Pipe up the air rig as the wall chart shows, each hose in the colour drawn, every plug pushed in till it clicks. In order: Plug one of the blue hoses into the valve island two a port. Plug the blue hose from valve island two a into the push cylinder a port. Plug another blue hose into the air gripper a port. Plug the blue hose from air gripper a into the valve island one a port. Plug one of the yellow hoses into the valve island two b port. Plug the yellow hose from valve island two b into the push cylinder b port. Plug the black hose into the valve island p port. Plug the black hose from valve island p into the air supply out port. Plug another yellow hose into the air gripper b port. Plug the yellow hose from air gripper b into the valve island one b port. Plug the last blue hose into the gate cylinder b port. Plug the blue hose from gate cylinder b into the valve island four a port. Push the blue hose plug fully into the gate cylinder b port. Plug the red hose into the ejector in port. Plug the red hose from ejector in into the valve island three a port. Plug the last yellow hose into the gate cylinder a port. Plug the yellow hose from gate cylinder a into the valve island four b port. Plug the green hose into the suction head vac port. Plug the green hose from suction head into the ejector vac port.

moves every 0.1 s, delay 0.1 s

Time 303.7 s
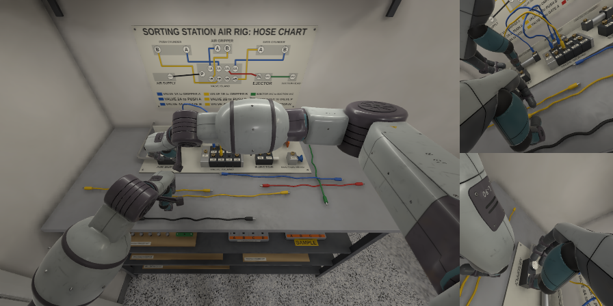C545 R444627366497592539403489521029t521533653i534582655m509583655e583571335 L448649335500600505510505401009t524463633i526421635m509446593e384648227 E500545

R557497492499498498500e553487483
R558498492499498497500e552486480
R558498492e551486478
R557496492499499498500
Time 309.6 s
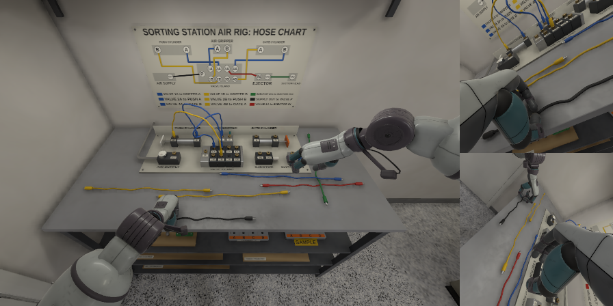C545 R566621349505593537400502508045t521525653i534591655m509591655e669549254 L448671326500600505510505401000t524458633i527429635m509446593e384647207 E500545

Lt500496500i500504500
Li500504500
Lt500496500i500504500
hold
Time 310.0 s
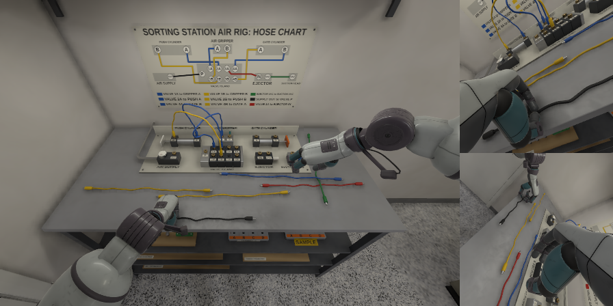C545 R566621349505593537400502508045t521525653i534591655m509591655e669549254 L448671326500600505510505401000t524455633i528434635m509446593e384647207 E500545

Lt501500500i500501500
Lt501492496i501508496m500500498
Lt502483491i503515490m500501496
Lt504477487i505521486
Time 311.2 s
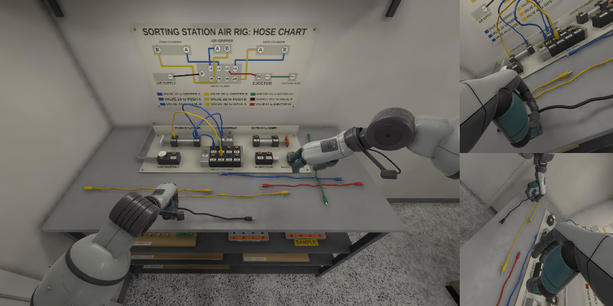C545 R566621349505593537400502508045t521525653i534591655m509591655e669549254 L449659331505600504510504401000t524453634i528435636m509446583e384649216 E500545

L501479509497502480500
L503477509496502480500m500498499
L504475510496502480500m500498499
L504475511496502480500m500499499
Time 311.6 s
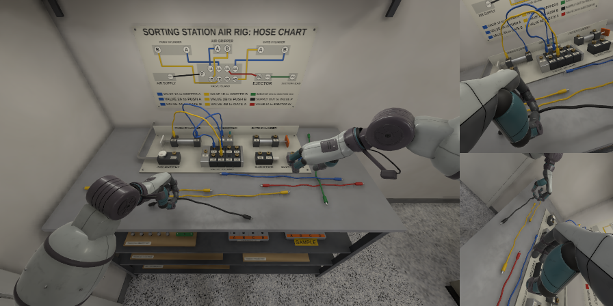C545 R566621349505593537400502508045t521525653i534591655m509591655e669549254 L451650335531595499507497400000t524453634i528435636m509445580e383648219 E500545

L504476511496502480500
L504476510496502480500
L504476510497502480500
L504476510497502480500
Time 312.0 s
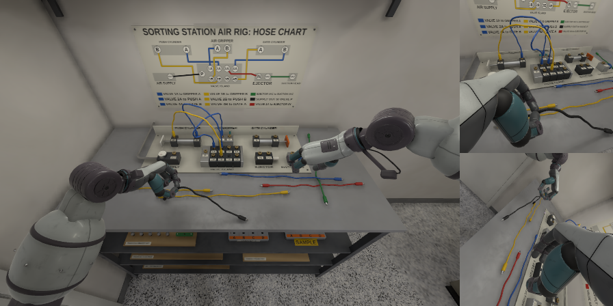C545 R566621349505593537400502508045t521525653i534591655m509591655e669549254 L454639339557582493502490401000t524453634i528435636m509444579e385649224 E500545

L505479510496502479500
R498501501 L506480509496502479500
R489506504 L509479508496502481500
R478512507 L513477507497502482500
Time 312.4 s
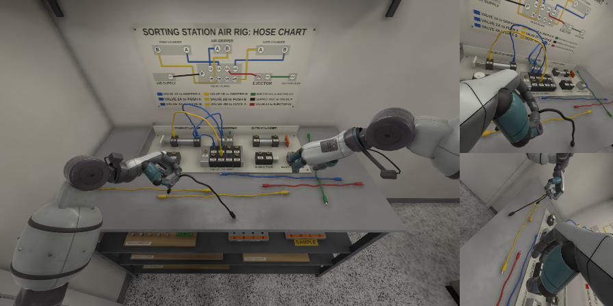C545 R565621349505593537400502508045t521525653i534591655m509591655e669549254 L457628342577562487495486401000t524453634i528435636m509444579e389651228 E500545

R468518511 L523473508497502482500
R462520513 L531472510497502483500e530512521
R460521513 L526488523497501488500
R460521513 L513508537498500492500
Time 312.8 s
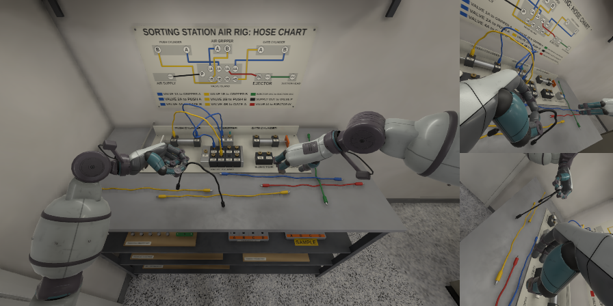C545 R554628353505593537400503508045t521525653i534591655m509591655e665552267 L467617346590540482488484402000t524453634i528435636m509444579e399655235 E500545

R462520512500500501500e480509538 L500522542t504476485
R465517511e481507533 L493526539
R472514508 L492523532
R479511505 L494518524
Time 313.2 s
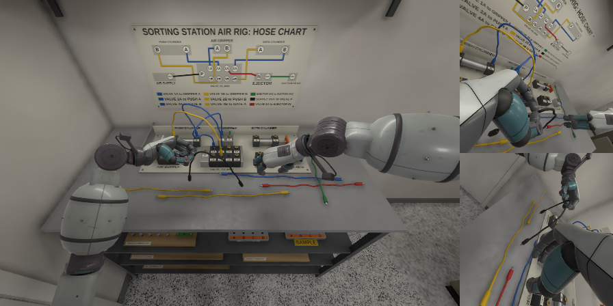C545 R538636358505593536400502508045t521525653i534591655m509591655e656556283 L469622361592533481486482403000t524453634i528435636m509444579e404656245 E500545

R489506502 L497511513
hold
R500500500
hold
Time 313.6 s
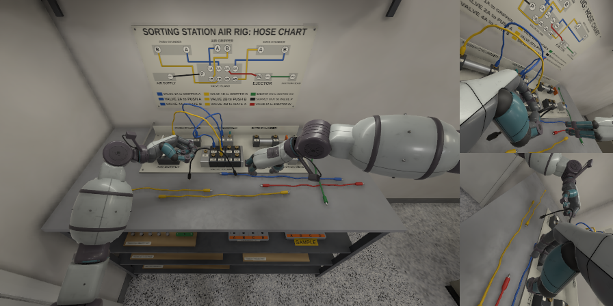C545 R532639360505593537400502508045t521525653i534591655m509591655e652558288 L467627367592533481486483402000t524453634i528435636m509444579e405655248 E500545

L499501500
hold
L499501501
L499501501
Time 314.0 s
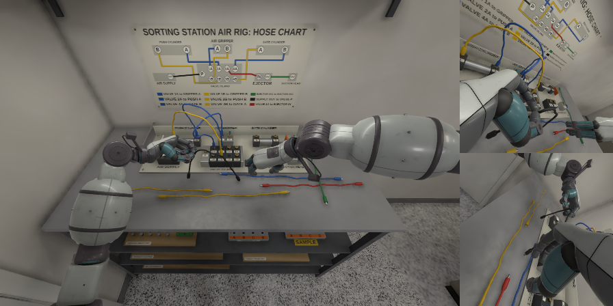C545 R532639360505593537400502508045t521525653i534591655m509591655e652558289 L467627367592534482487483402000t524453634i528435636m509444579e405655248 E500545

L499501501
hold
hold
hold
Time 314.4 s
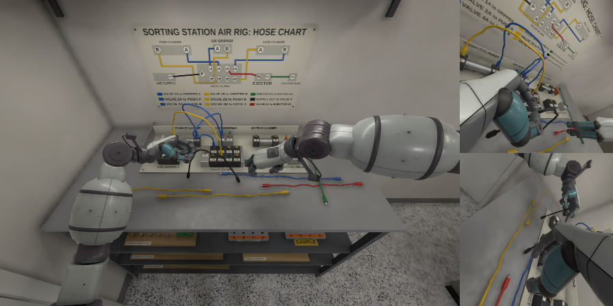C545 R532639360505593537400502508045t521525653i534591655m509591655e652558289 L467628368592534482487483402000t524453634i528435636m509444579e405655248 E500545

hold
hold
hold
hold
